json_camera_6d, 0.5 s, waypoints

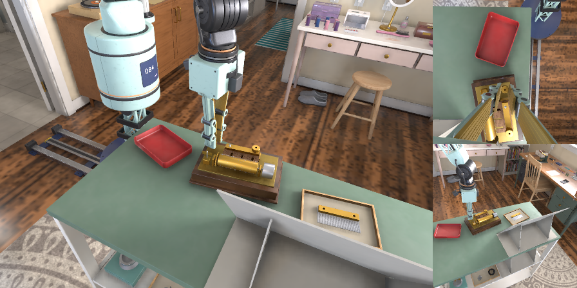R -8 -20 778, -5 76 65, 54 -53 65, 21. Base. Camera 576, 4 -76 -65
{"arm": {"position": [-0.008, -0.020, 0.778], "rotation": [-0.841, -0.383, 0.382, 0.539, -0.530, 0.654], "gripper": 0.021}, "base": [0.000, 0.000, 0.000]}

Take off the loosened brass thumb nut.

{"arm": {"position": [-0.008, -0.011, 0.786], "rotation": [-0.843, -0.378, 0.382, 0.535, -0.530, 0.658], "gripper": 0.036}, "base": [0.000, 0.000, 0.000]}
